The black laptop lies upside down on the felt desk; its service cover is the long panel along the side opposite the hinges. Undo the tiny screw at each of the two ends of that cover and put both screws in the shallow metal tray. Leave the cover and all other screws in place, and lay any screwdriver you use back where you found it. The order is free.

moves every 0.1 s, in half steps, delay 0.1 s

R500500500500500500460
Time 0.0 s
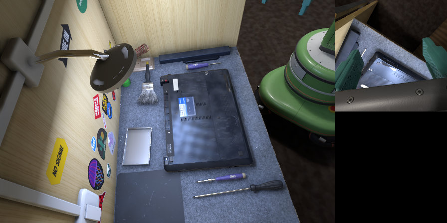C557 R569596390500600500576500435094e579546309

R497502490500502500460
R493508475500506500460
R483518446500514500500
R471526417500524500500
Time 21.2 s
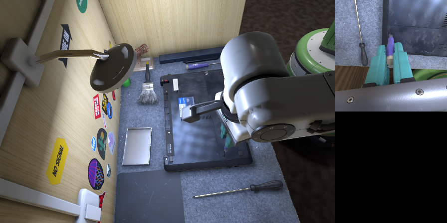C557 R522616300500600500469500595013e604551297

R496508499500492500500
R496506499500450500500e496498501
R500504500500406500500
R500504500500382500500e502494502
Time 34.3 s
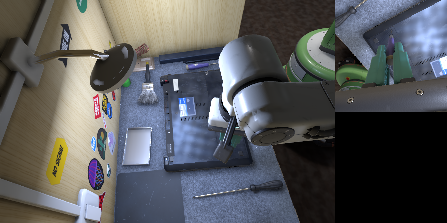C557 R521617300500600500401500513013e603564297

R502504500500376500500
R502504500500376500500e502508500
R502504502500376500500
R502504502500376500500
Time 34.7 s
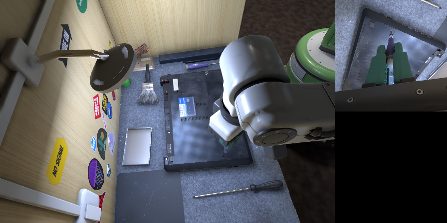C557 R522617300500600501428501430013e604566298

R502504502498376500500
R502504502500376500500e502512502
R500504502500376500500
R500504502500376500500
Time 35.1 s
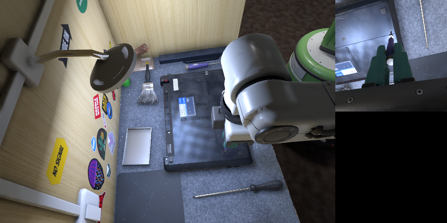C557 R522617300500600500510500400013e604569298

R498504502500376500500
R498504502500376500500e499516504
R498504502500376500500
R498504502500376500500
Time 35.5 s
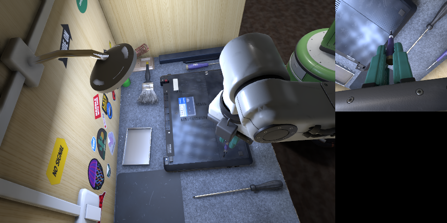C557 R522617300500600500584500446013e603572299

R498504500500376500500e497520506
R498504500500378500500
R498504500500376500500
R498504500500376500500e497518506
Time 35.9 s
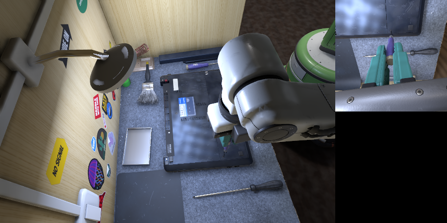C557 R521617300501600500595499531013e602576300

R498504498500376502500
R498504498498376502500
R500502498498384500500
R500498500500426500500
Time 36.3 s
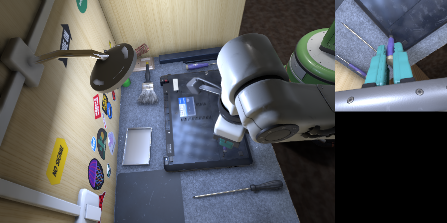C557 R521617300500600500535500594013e601580302

R500492500500480500500e500494498
R498492502500544500500e508462485
R500494502500594500500e515442478
R502498502500618500500e514450482
